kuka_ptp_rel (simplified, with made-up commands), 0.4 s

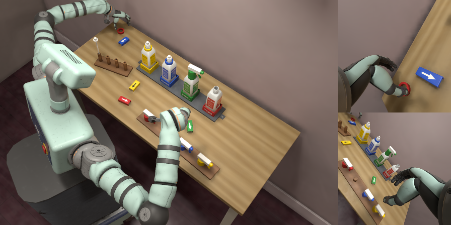R joints 78 101 -31 124 132 -86 48, 429 -257 307, 0 0 -100, 87 50 0, 40, tips 12 13 105, 20 65 106, 6 66 105. L joints 41 91 -38 78 110 -49 9, 554 545 70, 1 -1 -100, -100 3 -1, 59, tips 13 -3 104, 20 -75 106, 5 -75 106. Torso joints 180. Base. Camera 75 -755 1385, 27 45 -85, 86 -51 0

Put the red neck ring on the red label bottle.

R: PTP_REL {A1 -0.04, A2 0.09, A3 0.03, A4 0.03, A5 0.03, A6 0.08, A7 -0.06}
R: GRIP(40.5)
L: PTP_REL {A1 -2.18, A2 -4.23, A3 0.11, A4 -6.73, A5 0.27, A6 2.39, A7 -5.99}
L: GRIP(59.5)
